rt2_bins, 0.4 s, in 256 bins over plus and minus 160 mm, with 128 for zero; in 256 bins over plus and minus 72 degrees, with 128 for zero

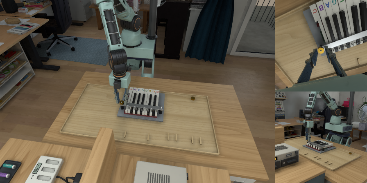R 499 24 86, 0 0 -100, 11 99 0, 32. Base. Camera 1160 209 779, -73 -10 -68, -15 99 0

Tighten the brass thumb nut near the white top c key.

0 128 128 128 128 128 76 255 128 128 128
